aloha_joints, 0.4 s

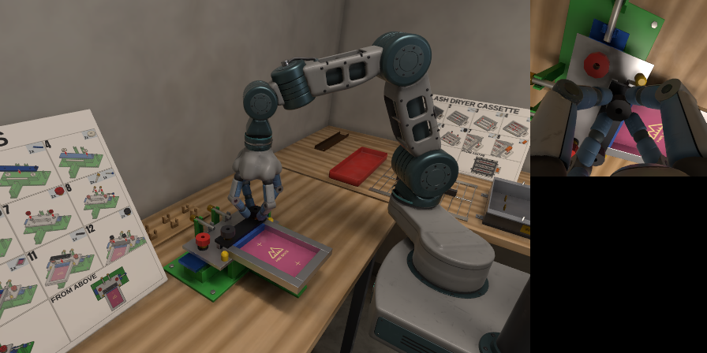R joints 47 -87 18 97 0 65 -117, 473 125 127, -1 0 -100, -92 40 0, 29, tips 0 -24 157, 25 0 157, 0 25 157, -24 0 157. Torso joints 581. Base. Camera 78 683 551, 50 -75 -44, -82 -57 5
[0.824, -1.512, 0.320, 1.701, -0.003, 1.126, -2.037, 0.18, 0.000, -0.024, 0.157, 0.025, 0.000, 0.157, 0.000, 0.025, 0.157, -0.024, 0.000, 0.157, 0.581, 0.000, 0.000, 0.000]

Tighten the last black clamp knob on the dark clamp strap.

[0.824, -1.513, 0.319, 1.702, -0.002, 1.126, -2.034, 0.06, 0.000, -0.009, 0.150, 0.004, 0.000, 0.146, 0.000, 0.002, 0.147, -0.003, 0.000, 0.146, 0.581, 0.000, 0.000, 0.000]
